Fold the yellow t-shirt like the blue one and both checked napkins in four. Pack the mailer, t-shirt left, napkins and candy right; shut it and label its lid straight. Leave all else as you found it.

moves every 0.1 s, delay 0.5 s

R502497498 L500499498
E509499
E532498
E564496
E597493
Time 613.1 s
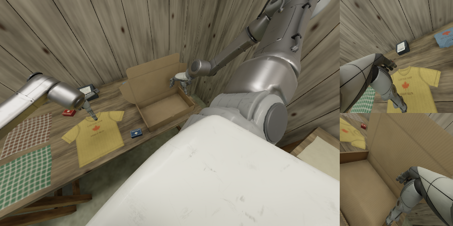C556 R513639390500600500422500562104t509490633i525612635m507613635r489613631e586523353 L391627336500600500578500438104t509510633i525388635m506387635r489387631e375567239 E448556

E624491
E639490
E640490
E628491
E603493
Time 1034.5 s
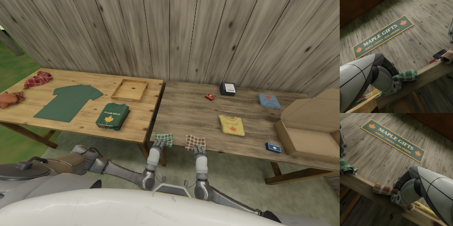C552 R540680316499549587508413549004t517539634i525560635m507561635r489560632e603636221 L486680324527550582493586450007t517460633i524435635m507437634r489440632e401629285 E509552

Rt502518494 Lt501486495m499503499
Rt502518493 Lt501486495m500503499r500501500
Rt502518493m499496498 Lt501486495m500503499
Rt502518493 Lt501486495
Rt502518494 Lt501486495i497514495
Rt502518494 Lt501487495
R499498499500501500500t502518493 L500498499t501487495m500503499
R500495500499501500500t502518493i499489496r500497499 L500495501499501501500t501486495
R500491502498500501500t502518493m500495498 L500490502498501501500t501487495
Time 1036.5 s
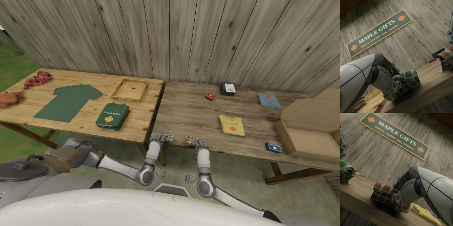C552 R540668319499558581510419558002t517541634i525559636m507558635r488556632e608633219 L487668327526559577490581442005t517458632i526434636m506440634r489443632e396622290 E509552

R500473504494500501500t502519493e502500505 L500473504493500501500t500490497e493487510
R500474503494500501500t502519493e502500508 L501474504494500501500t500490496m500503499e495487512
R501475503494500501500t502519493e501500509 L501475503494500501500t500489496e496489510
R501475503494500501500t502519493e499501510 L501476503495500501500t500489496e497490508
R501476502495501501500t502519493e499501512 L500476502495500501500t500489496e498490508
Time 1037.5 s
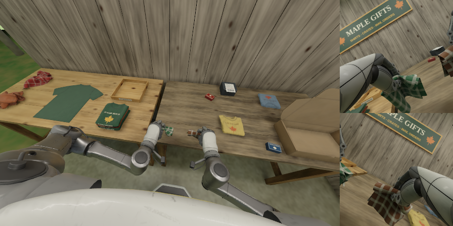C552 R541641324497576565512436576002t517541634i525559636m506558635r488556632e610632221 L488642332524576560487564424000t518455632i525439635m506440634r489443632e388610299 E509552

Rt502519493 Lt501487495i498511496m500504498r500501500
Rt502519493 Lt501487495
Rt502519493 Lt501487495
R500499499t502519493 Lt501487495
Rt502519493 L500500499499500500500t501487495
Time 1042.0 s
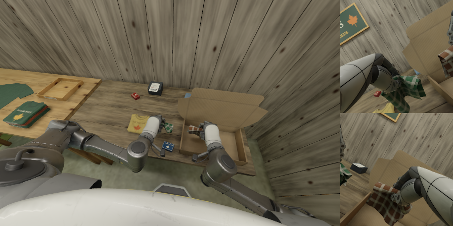C552 R541632324495581558513443581002t517541634i525559636m506558635r488556632e606632228 L488632333523581554486557419000t518455633i525440636m507441634r489445632e384605304 E509552

Rt502519493 Lt501487495 B502488500
Rt502519493 Lt501487495
Rt502519493 Lt501487495
Rt502519493 Lt501487495
Rt502519493 Lt501487495
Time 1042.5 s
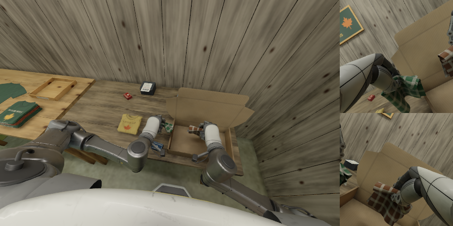C552 R541633324495581558513443581002t517541634i525559636m506558635r488556632e608632228 L488632333523581554486557419000t518455633i525440636m507441634r489445632e386605303 E509552

Rt502519493 Lt501487495
Rt502519493 Lt501487495
Rt502519493 Lt501487495
Rt502519493 Lt501487495
Rt502519493 Lt501487495
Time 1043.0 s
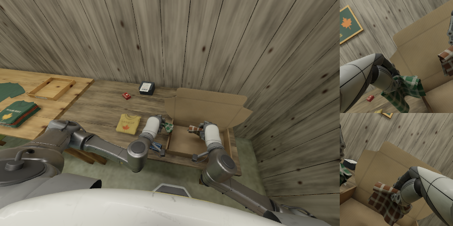C552 R541632324496581558513443581002t517541634i525559636m506558635r488556632e610632228 L488633333523581554486557419000t518455633i525440636m507441634r489445632e388605303 E509552

Rt502519493 Lt501487495
Rt502519493 Lt501487495
Rt502519493 Lt501487495
Rt502519493 Lt501487495
Rt502519493 Lt501487495
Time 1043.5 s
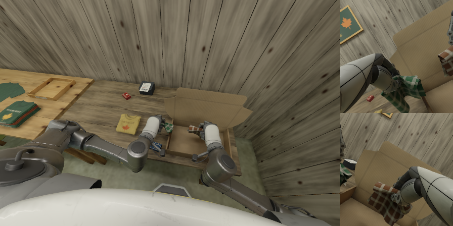C552 R541632324496581558513443581002t517541634i525559636m506558635r488556632e610632228 L488632333523581554486557419000t518455633i525440636m507441634r489445632e387605303 E509552

Rt502519493 Lt501487495
Rt502519493 Lt501487495
Rt502519493 Lt501487495
Rt502519493 Lt501487495
Rt502519493 Lt501487495
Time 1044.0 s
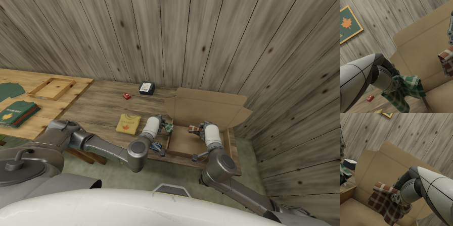C552 R541632324496581558513443581002t517541634i525559636m506558635r488556632e610632228 L488632333523581554486557419000t518455633i525440636m507441634r489445632e387605303 E509552

Rt502519493 Lt501487495
R504499498t502519493 L504499498t501487495
R516498494499500500500t502519493 L515499496499500500500t501487495
R527498490498500500500t502519493 L526499494498500500500t501487495e529516509
R534498488498500501500t502519493 L534499492498500501500t501487495e538518511
R538497487498500501500t502519493 L538499492498500501500t501487495e543519510
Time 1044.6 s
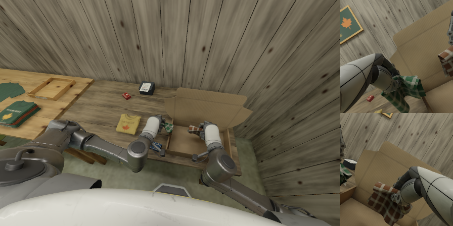C552 R541632324496581558513443581002t517541634i525559636m506558635r488556632e610632228 L488632333523581554486557419000t518455633i525440636m507441634r489445632e387605303 E509552

R540497487497500501500t502519493 L540499491497500501500t501487495e545519508
R542497486497501500500t502519493 L541500490497500500500t501487495e548518506
R543496485497501500500t502519493 L542499490497500500500t501487495e549515505
R543496485497500500500t502519493 L542499490496501500500t501487495e548512503
R544497486497500500500t502519493 L543499490496501500500t501487495e548510500
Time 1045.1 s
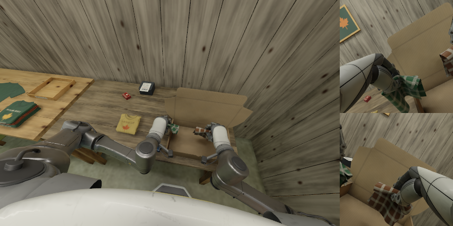C552 R551632321495583556513445582002t517541634i525559636m506558635r488556632e619626221 L498632331523582552486555418000t518455633i525440636m507441634r489445632e399611306 E509552

R543498486496501500500t502519493 L542500490496500501500t501487495e548509498
R541498486496501501500t502519493 L540500490496500501500t501487495e546506497
R537497488497501501500t502519493 L538500490496500500500t501487495e542504496
R534497489496501500500t502519493 L536500490496501500500t501487495e538502495
R532498489496500500500t502519493 L533501491496501500500t501487495e535501494
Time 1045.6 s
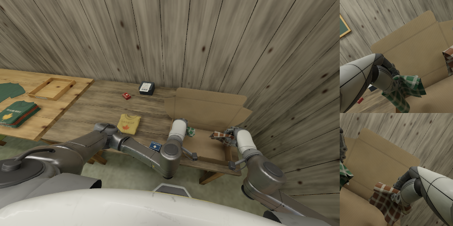C552 R574631314494586551514450585002t517540634i525559636m506558635r488556632e637602206 L520633326522586547485550415000t518455633i525440636m507441634r489445632e424620309 E509552

R529499490496500500500t502519493 L530502492495500500500t501487495e531501493
R527499491496501500500t502519493 L527503492494500500500t501487495
R524499492497501500500t502519493 L525504492494500500500t501487495
R521499493497500500500t502519493 L522506493495500501500t501487495
R519498494497500500500t502519493e500481497 L519507493495501501500t501487495e519497496
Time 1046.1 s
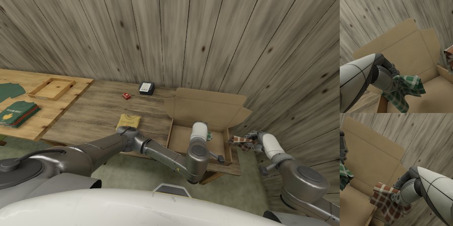C552 R595630307493589545516457589002t517540634i525559636m506558635r488556632e646573195 L542634321520589540484543411000t518455633i525440636m507441634r489445632e448624307 E509552

R516498495497500500500t502519493e501483499 L517508494495501500500t501487495e516492504
R512499496497500500500t502519493 L514508495495500500500t501487495e514488509
R510499497497500500500t502519493 L511506495496500500500t501487495e512488509
R508499497498501500500t502519493 L509505496497500500500t501487495e510490506
R505499497t502519493 L506504497497500500500t501487495e507494504
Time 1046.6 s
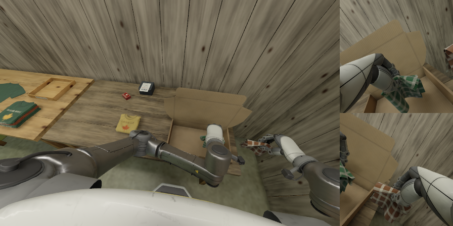C552 R610630302492592538516463592002t517540634i525559636m506558635r488556632e646558189 L557637317519593531484534407000t518455633i525440636m507441634r489445632e463624302 E509552

R502498498499500500500t502519493 Lt501487495
Rt502519493 L499499498t501487495
Rt502519493 Lt501487495
Rt502519493 Lt501487495
Rt502519493 Lt501487495
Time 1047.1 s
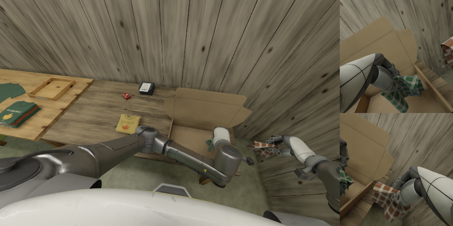C552 R617630300491594533516468593002t517540634i525559636m506558635r488556632e646551188 L565641314518596523483526405000t518455633i525440636m507441634r489445632e470619305 E509552

Rt502519493 Lt501487495
Rt502519493 Lt501487495
Rt502519493 L498498499t501487495
Rt502519493 Lt501487495
Rt502519493 Lt501487495
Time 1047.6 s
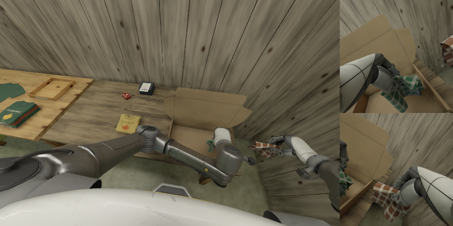C552 R618630300491594532516469594002t517540634i525559636m506558635r488556632e647550188 L566642314518596521483524404000t518455633i525440636m507441634r489445632e471619306 E509552

Rt502519493 Lt501487495
Rt502519493 Lt501487495
Rt502519493 Lt501487495
Rt502519493 Lt501487495
Rt502519493 L499502496499500500500t501487495e502498501
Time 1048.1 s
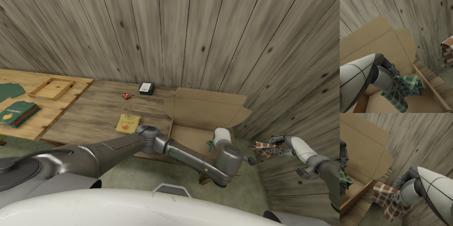C552 R618630300491594532516469594002t517540634i525559636m506558635r488556632e647550189 L566641314518596521483524404000t518455633i525440636m507441634r489445632e470619306 E509552

Rt502519493 L498507491497500501500t501487495e502495504
Rt502519493 L497511487494500501500t501487495e501494506
Rt502519493 L496514486493500501500t501487495e501494507
Rt502519493 L496514487492500501500t501487495e501494507
Rt502519493 L497514488491500502500t501487495e501493507
Rt502519493 L497514490490500502500t501487495e500492508
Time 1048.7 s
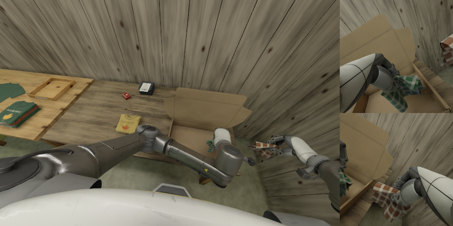C552 R618630300491594532516469594002t517540634i525559636m506558635r488556632e647550189 L566642313518596520483523404000t518455633i525440636m507441634r489445632e470619306 E509552

Rt502519493 L498514494490501501500t501487495e500490510
Rt502519493 L499513498492501501500t501487495e499491509
Rt502519493 L499511502494500501500t501487495e499496504
Rt502519493 L499509506495500501500t501487495
Rt502519493 L500508508495500501500t501487495
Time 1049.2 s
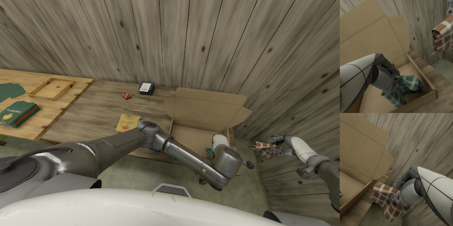C552 R618630300491594532516469594002t517540634i525559636m506558635r488556632e647550189 L564651305515599506483508402000t518455633i525440636m507441634r489445632e471616309 E509552

Rt502519493 L501508510495500501500t501487495
Rt502519493 L502506514495500500500t501487495
Rt502519493 L502506516495500500500t501487495
Rt502519493 L502507517495500500500t501487495
Rt502519493 L501509517495500501500t501487495e500495505
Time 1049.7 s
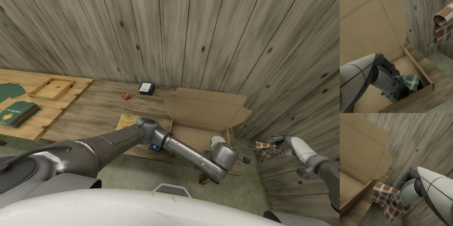C552 R618630300491594532516469594002t517540634i525559636m506558635r488556632e647550188 L564658306513599493483495402000t518455633i525440636m507441634r489445632e469613313 E509552

Rt502519493 L501510517495500501500t501487495
Rt502519493 L502511517495500500500t501487495
Rt502519493 L502511516495500500500t501487495
Rt502519493 L501511515495500501500t501487495
Rt502519493 L501511514495500501500t501487495
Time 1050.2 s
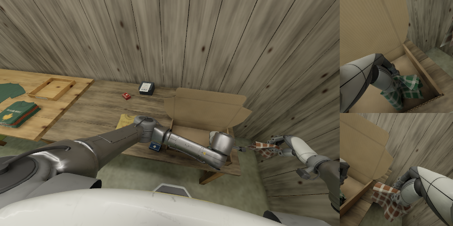C552 R618630300491594532516469594002t517540634i525559636m506558635r488556632e647550188 L566662314511598483483485403000t518455633i525440636m507441634r489445632e468612314 E509552

Rt502519493 L501510512496500500500t501487495
Rt502519493 L501509511497499500500t501487495
Rt502519493 L501508510497500500500t501487495
Rt502519493 L501507509497500500500t501487495
Rt502519493 L500507508497500500500t501487495
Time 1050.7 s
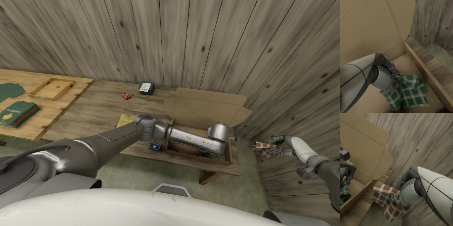C552 R618630300491594532516469594002t517540634i525559636m506558635r488556632e647550188 L567669322509596473483475405000t518455633i525440636m507441634r489445632e468611315 E509552

Rt502519493 L500506507498500500500t501487495
Rt502519493 L500504505499500500500t501487495e505496502
Rt502519493 Lt501487495
Rt502519493 Lt501487495
Rt502519493 L498499499t501487495
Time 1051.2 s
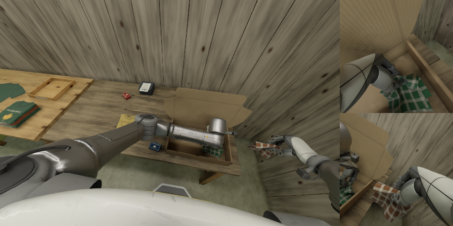C552 R618630300491594532516469594002t517540634i525559636m506558635r488556632e646550188 L568674328508594466484468407000t518455633i525440636m507441634r489445632e470610315 E509552

Rt502519493 Lt501487495
Rt502519493 Lt501487495
Rt502519493 Lt501487495
Rt502519493 L499499500t501487495
Rt502519493 L499500501501500501500t501487495
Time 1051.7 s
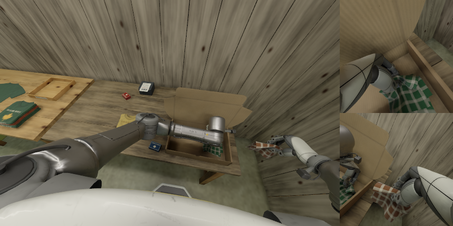C552 R618630300491594532516469594002t517540634i525559636m506558635r488556632e646550188 L569675330508593465483466407000t518455633i525440636m507441634r489445632e471609315 E509552

Rt502519493 L500500501502500501500t501487495
Rt502519493 L500500501502500501500t501487495
Rt502519493 L499499500503500501500t500490497i498509497m499503499r500499500
Rt502519493 L499499499503500500500t499499500i499503499m500500501r500495500
Rt502519493 L499499499503500500500t499506502i500498500m500496501r500492500
Rt502519493 L499499500504500500500m500497501r500494500
Rt502519493 L499499499504500500500t498509501i500494500m500495500r500494500
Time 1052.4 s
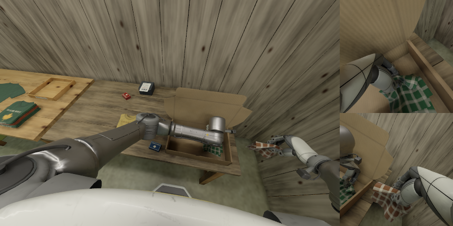C552 R618630300491594532516469594002t517540634i525559636m506558635r488556632e646550188 L569676331507594466484467407000t518455633i525440636m507441634r489445632e471609315 E509552

Rt502519493 L499499499503500500500t500502500i500499500m500499500r500499500
Rt502519493 L499499499503501500500t500503500i500497500m500497500r500497500
Rt502519493 L499499499504501500500t500501500i500499500m500499500r500499500
Rt502519493 L499499499504500500500t499504500i500496500m500496500r500495500e504496501
Rt502519493 L500499499503500500500t500501500i500499500m500499500r500499500e504493503
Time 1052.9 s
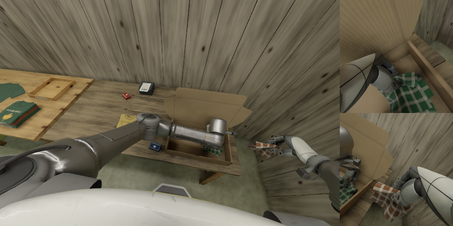C552 R618630300491594532516469594002t517540634i525559636m506558635r488556632e646550188 L569676331506596471484473405005t517460634i525439636m506438635r489438632e472609315 E509552

Rt502519493 L500499500504500500500t500503500i500497500m500497500r500496500e504495502
Rt502519493 L499498500504500500500t500501500i500499500m500499500r500499500
Rt502519493 L499497501505500500500t499504500i500496500m500496500r500496500
Rt502519493 L500497503506500500500t500501500i500499500m500499500r500499500e504494503
Rt502519493 L500497504507500499500t499503500i500497500m500497500r500497500
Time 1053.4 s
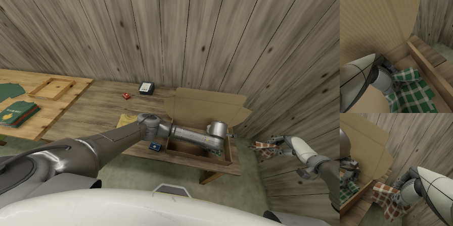C552 R618630300491594532516469594002t517540634i525559636m506558635r488556632e646550188 L569676331506597478484479404015t516465634i525434636m506434635r489434632e472609315 E509552

Rt502519493 L500497505507500499500t500501500i500499500m500499500r500499500
Rt502519493 L500496504506500499500t499504500i500496500m500496500r500496500e504495502
Rt502519493 L500495503506500500500t500501500i500499500m500499500r500500499e505492504
Rt502519493 L499492501506500500500t499503500i500497500m500497500r500497500e504493504
Rt502519493 L498490499504500500500t500501500i500499500m500499500r500499500
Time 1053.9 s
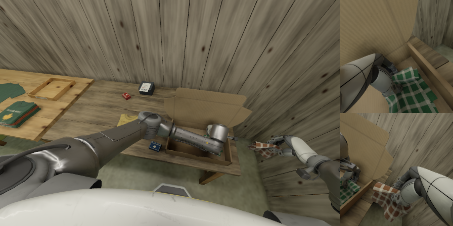C552 R618630300491594532516469594002t517540634i525559636m506558635r488556632e646550188 L569676333506599486484487402022t515469634i525430636m506430635r489429632e473607316 E509552

Rt502519493 L498485498503500499500t500503500i500497500m500497500r500497500
Rt502519493 L498480497503500499500t500501500i500499500m500499500r500499500
Rt502519493 L498475495t500503500i500498500m500497500r500497500
Rt502519493 L498473494502500500500m500498500r500498500e501490506
Rt502519493 L499482495e503492504
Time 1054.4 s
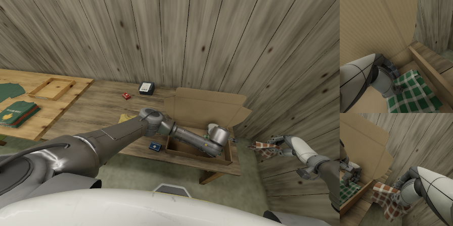C552 R618630300491594532516469594002t517540634i525559636m506558635r488556632e646550188 L569673335507600498483499401028t515471634i525427636m507427635r489427631e474604318 E509552

Rt502519493
Rt502519493
Rt502519493
Rt502519493 L499498499i500499500
Rt502519493 L498493497t500501500m500499500r500499500
